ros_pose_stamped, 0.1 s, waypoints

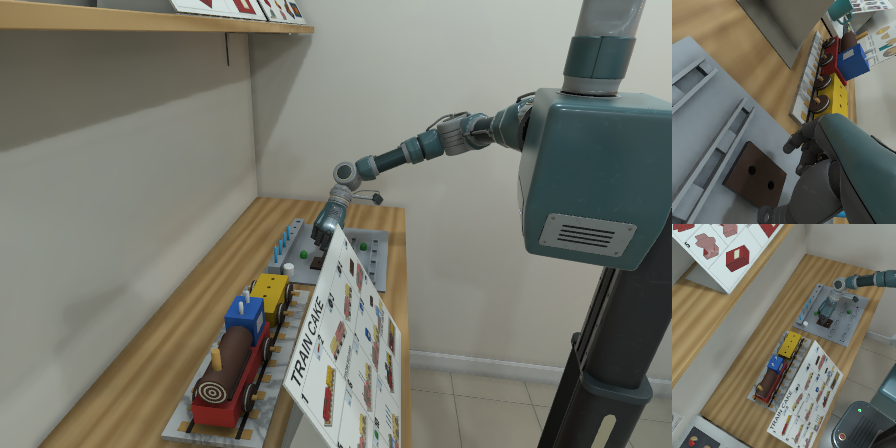R 537 -264 52, 25 4 -97, -15 99 0, 43, tips 15 7 125, 15 86 126, 6 44 74, -10 40 66, -21 39 59. Base. Camera 191 674 615, 29 -86 -43, -94 -33 3
pose: {position: {x: 0.5368, y: -0.2644, z: 0.0523}, orientation: {x: -0.076, y: 0.989, z: 0.011, w: 0.129}}
gripper: {position: 0.0429}
thumb: {thumb_x: 0.0152, thumb_y: 0.0071, thumb_z: 0.1246}
index: {index_x: 0.0150, index_y: 0.0864, index_z: 0.1256}
middle: {middle_x: 0.0059, middle_y: 0.0435, middle_z: 0.0742}
ring: {ring_x: -0.0098, ring_y: 0.0399, ring_z: 0.0658}
little: {little_x: -0.0212, little_y: 0.0391, little_z: 0.0595}
base: {forward: 0.0000, left: 0.0000, turn_left: 0.000}

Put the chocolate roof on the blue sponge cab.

pose: {position: {x: 0.5374, y: -0.2633, z: 0.0518}, orientation: {x: -0.068, y: 0.989, z: 0.010, w: 0.131}}
gripper: {position: 0.0430}
thumb: {thumb_x: 0.0153, thumb_y: 0.0068, thumb_z: 0.1246}
index: {index_x: 0.0144, index_y: 0.0870, index_z: 0.1250}
middle: {middle_x: 0.0058, middle_y: 0.0434, middle_z: 0.0748}
ring: {ring_x: -0.0098, ring_y: 0.0400, ring_z: 0.0656}
little: {little_x: -0.0216, little_y: 0.0399, little_z: 0.0589}
base: {forward: 0.0007, left: -0.0004, turn_left: 0.000}
